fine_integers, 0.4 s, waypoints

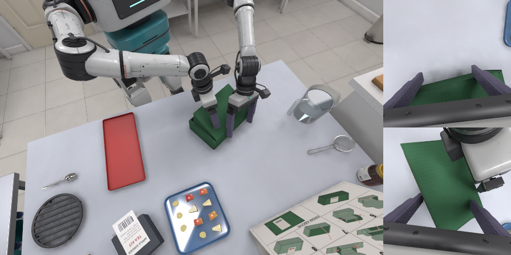R 549 -24 868, 16 17 -97, 87 -48 6, 120. L 660 36 819, 30 -24 -92, -5 -97 24, 124. Base. Camera 800 -338 1496, -36 29 -88, 68 73 -4
54880,-2376,86772,-26288,-15665,-3378,11960,66029,3550,81868,28629,-169,4500,12430,0,0,0

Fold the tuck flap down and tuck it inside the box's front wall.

54217,-2232,85610,-25929,-15358,-2247,11816,66058,3520,81738,28613,-72,4450,12412,3,11,5
